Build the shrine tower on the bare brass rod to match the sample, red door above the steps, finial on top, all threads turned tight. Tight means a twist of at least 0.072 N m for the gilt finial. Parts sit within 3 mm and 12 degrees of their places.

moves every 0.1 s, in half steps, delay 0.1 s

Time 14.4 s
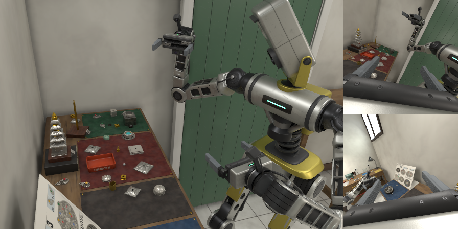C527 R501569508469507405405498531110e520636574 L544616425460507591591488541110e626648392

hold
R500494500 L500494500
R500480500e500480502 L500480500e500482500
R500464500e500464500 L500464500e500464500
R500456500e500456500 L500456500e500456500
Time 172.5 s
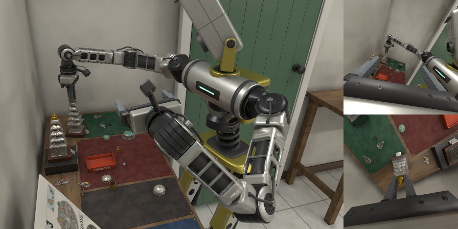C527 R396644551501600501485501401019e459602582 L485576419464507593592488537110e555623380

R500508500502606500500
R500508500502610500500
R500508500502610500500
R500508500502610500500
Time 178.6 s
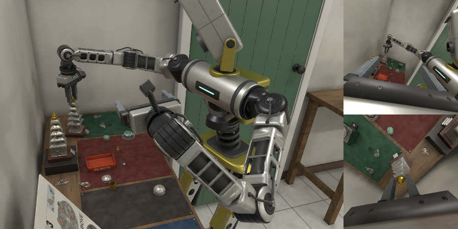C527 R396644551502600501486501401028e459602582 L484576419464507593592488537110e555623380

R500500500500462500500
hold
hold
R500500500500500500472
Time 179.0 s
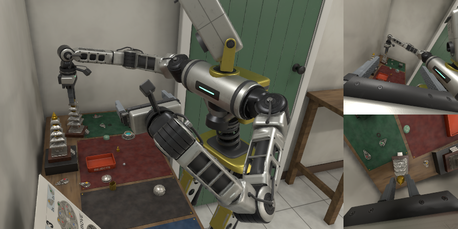C527 R396644551502600501513501401028e459602582 L484576419464507593592488537110e555623380

hold
hold
hold
R500502500500510500500
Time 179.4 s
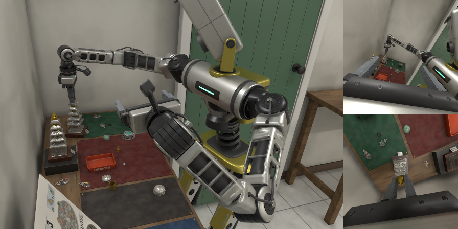C527 R396644551502600501513501401019e459602582 L484576419464507593592488537110e555623380

R500506500500524500500
R500508500500550500500
R500508500502582500500
R500508500502602500500
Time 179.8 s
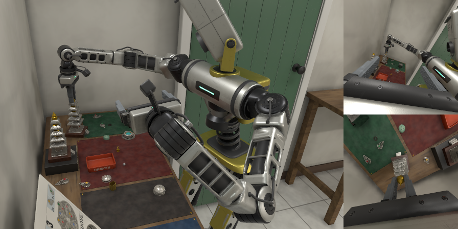C527 R396644551502600501485501401019e459602582 L485576419464507593592488537110e555623380

R500508500502608500500
R500508500502610500500
R500508500502610500500
R500508500502610500500
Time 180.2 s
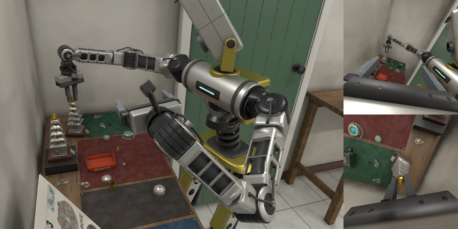C527 R396644551502600501418502443019e459602582 L485576419464507593592488537110e555623380

R500508500502610500500
R500508500502610500500
R500508500502610500500
R500508500504610501500
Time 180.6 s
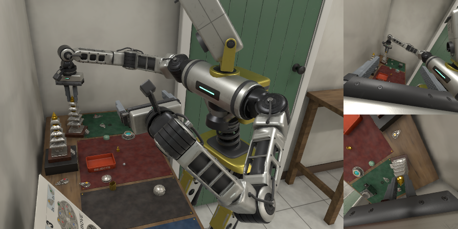C527 R396645551502600501403502523019e459603582 L485576419464507593592488537110e555623380

R500508500504610501500
R500508500502610500500
R500508500502608500500
R500508500502608500500
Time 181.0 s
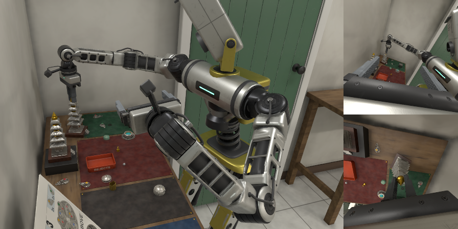C527 R396645551502600501451500587019e459603582 L485576419464507593592488537110e555623380

R500508500504610501500
R500508500504610501500
R500508500502610500500e501496502
R500508500502610500500
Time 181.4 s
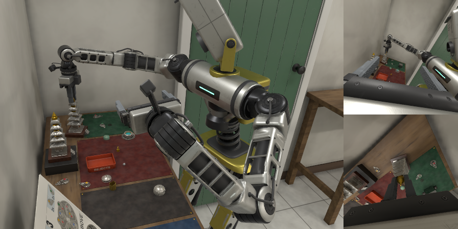C527 R396645551502600501531498595019e459603582 L485576419464507593592488537110e555623380

R500508500502610500500
R500508500502610500500
R500508500502610500500
R500508500502610500500
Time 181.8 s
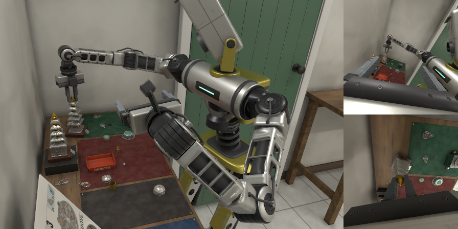C527 R396645551501600501591498541019e459603582 L485576419464507593592488537110e555623380

R500506500502610500500
R500506500502610500500
R500504500502610500500
R500504500502584500500
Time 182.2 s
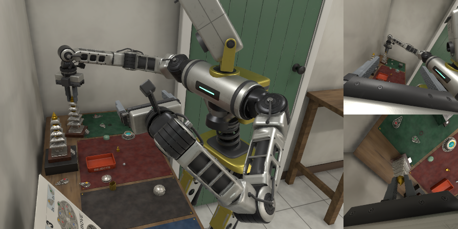C527 R396645551501600501592499461019e459604581 L484576419464507593592488537110e555623380

R500502500500540500500
R500502500500512500500
hold
hold
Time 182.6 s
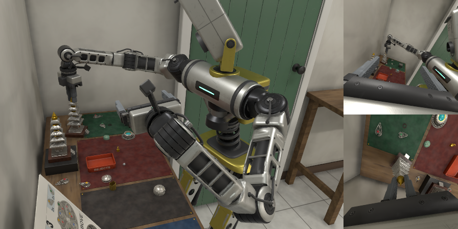C527 R396645551502600501577500436019e459604581 L484576419464507593592488537110e555623380

R500502500500500500510
R500502500500500500509
hold
hold
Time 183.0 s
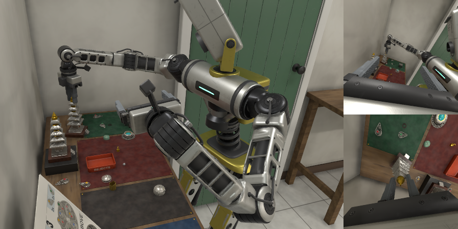C527 R396645551502600501577500436028e459604581 L484576419464507593592488537110e555623380

R500500500500476500500
R500498500499434498500
R500498500499406498500
R500500500498398500500
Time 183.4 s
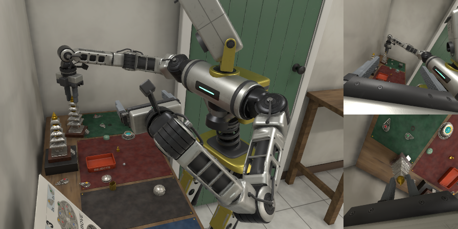C527 R396645551502600501599498483028e458604581 L484576419464507593592488537110e555623380

R500500500498398500500
R500500502498398500500
R500500500499396498500
R500500500499396498500
